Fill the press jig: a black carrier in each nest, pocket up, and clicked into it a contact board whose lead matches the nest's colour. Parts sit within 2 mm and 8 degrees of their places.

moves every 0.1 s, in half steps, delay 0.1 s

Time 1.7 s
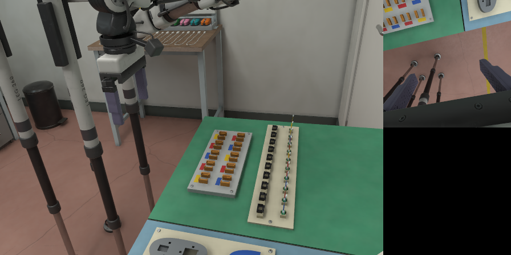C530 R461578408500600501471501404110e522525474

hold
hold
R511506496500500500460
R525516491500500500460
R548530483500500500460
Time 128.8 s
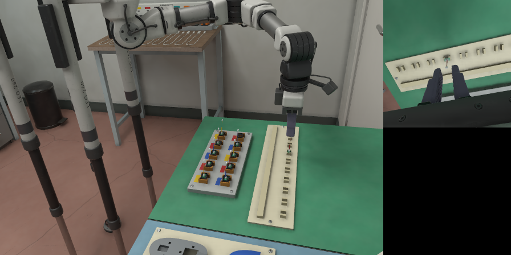C530 R556620439500600501471501404018e534550526

R500542500
R500544500
R500540500
R501534502
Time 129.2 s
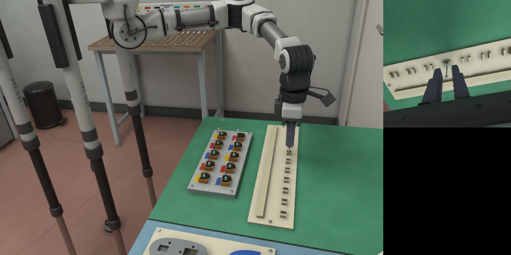C530 R556628439500600501471501404018e534554526

R500526500
R500518500
R500512500
hold
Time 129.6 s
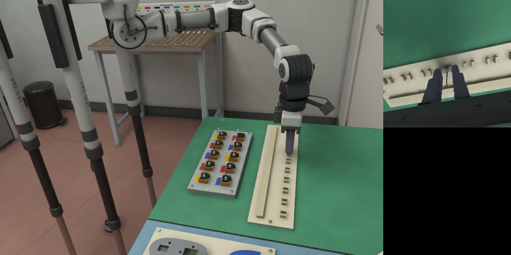C530 R556633439500600501471501404018e534557525

hold
R500500500500500500482
hold
hold
hold
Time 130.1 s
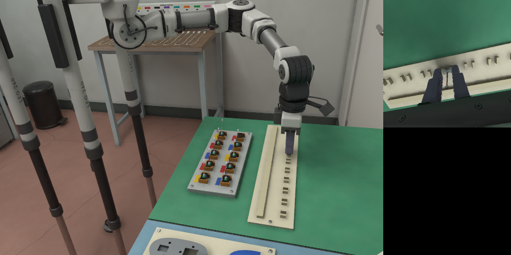C530 R556633440500600501471501404017e534557525

hold
hold
R500498500
R497488502
R491476505
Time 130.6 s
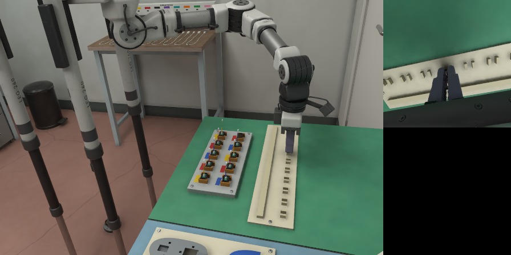C530 R556633440500600501471501404005e534557525

R471470518e496490525
R449472535
R430480551
R422484557
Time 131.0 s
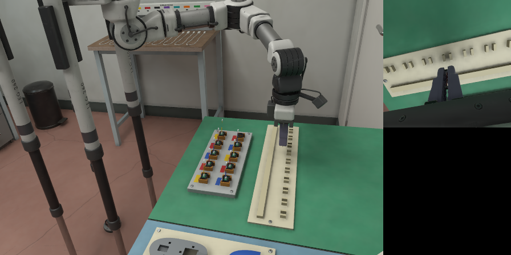C530 R550628443500600501471501404005e533555530

R417492560
R420496558
R432502550
R445504540
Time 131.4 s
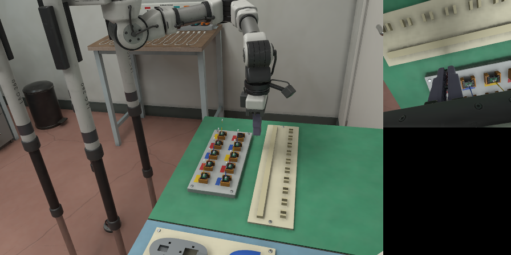C530 R534625454500600500471501404005e529552543

R463506528
R476504518
R489502509
hold
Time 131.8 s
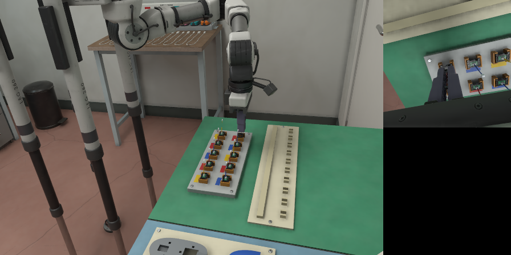C530 R525626460500600501471501404005e526551549

hold
R500508500
R500516500
R500518500
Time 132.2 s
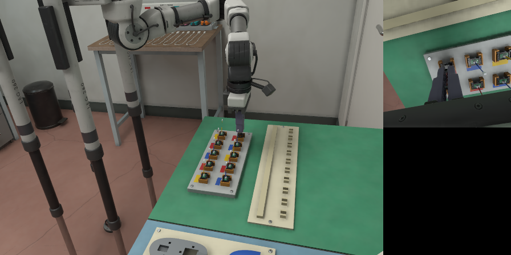C530 R525627461500600501471501404005e526551549

R502516499
R500514500
R500514500
R500514500
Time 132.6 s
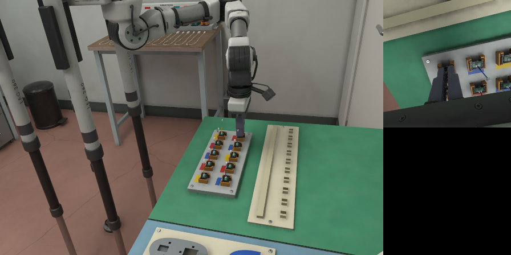C530 R525630461500600501471501404005e527553549

R500518500
R500520500
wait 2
R500508500
R500502500500500500513
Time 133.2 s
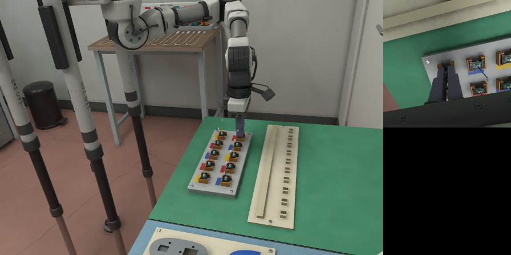C530 R525630460500600501471501404005e527553549

R500500500
hold
hold
hold
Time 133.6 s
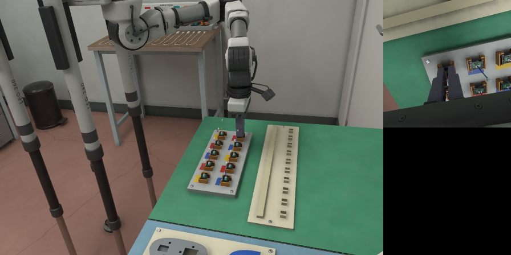C530 R525630460500600501471501404013e527553549

hold
R500498500
R500488500
R500476500
R500452500e497484506
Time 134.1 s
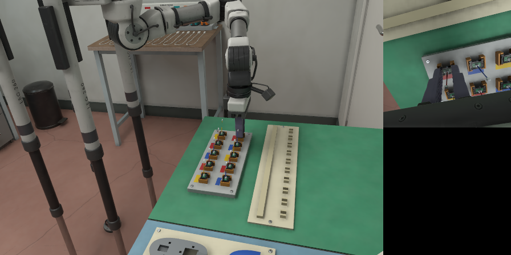C530 R525629460500600501471501404018e527552549

R500432500500500500532e495474507
R500418500e493458504
R500416500e492454502
R500424500e493462499
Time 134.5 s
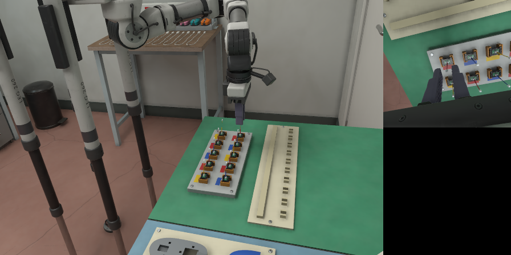C530 R525617460500600500471501404018e526547550

R499438498
R499458498
R500472500
hold
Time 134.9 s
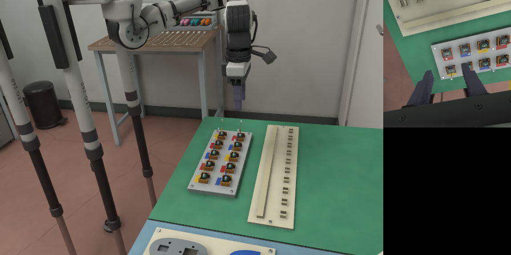C530 R525604460501600500471501404050e524540550

R500496500
hold
hold
hold
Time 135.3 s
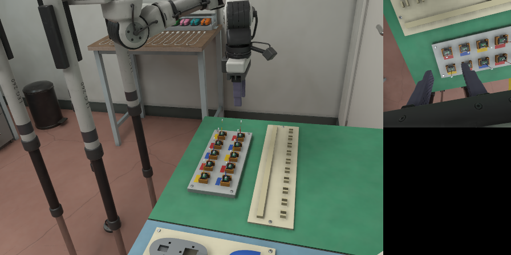C530 R525602460500600501471501404050e524539550

hold
hold
hold
hold
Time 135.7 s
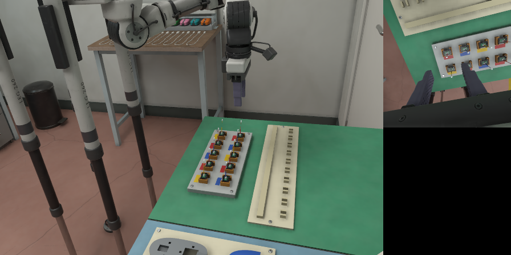C530 R525602460500600501471501404050e524539550

hold
hold
hold
hold
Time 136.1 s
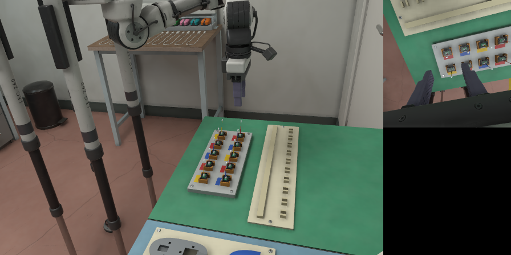C530 R525602460500600501471501404050e524539550

done
